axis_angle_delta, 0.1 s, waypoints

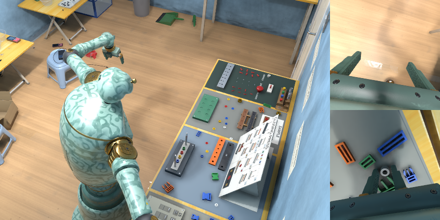R 217 -785 13, 0 0 -100, -91 -42 0, 30. L 290 734 98, 17 19 -97, 73 -68 0, 110. Base. Camera -25 -1032 1479, 25 64 -73, 93 -35 1

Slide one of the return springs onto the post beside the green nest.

right position: 0.0 0.0 0.1; rotation: -0.82 0.29 0.50 0.3; gripper: 0.0
left position: 0.0 0.0 0.0
base: 0.0 0.0 0.0
